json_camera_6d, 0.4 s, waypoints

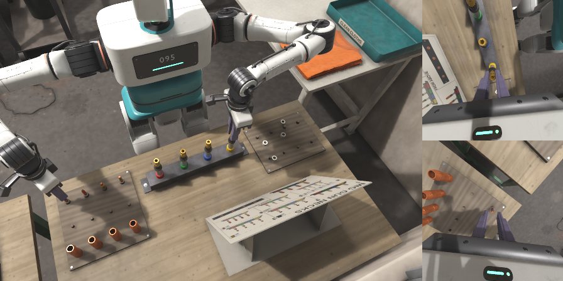R -479 166 948, -3 52 85, -78 -55 31, 26. L 74 -22 1020, -3 52 85, -29 -82 49, 17. Base. Camera 991, 3 -52 -85
{"right": {"position": [-0.479, 0.166, 0.948], "rotation": [-0.629, 0.653, -0.422, -0.777, -0.549, 0.308], "gripper": 0.026}, "left": {"position": [0.074, -0.022, 1.020], "rotation": [-0.957, 0.230, -0.175, -0.287, -0.824, 0.489], "gripper": 0.017}, "base": [0.000, 0.000, 0.000]}

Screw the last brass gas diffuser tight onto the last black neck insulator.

{"right": {"position": [-0.479, 0.166, 0.948], "rotation": [-0.629, 0.653, -0.422, -0.777, -0.549, 0.308], "gripper": 0.026}, "left": {"position": [0.074, -0.020, 1.023], "rotation": [-0.957, 0.231, -0.175, -0.288, -0.824, 0.489], "gripper": 0.000}, "base": [0.000, 0.000, 0.000]}
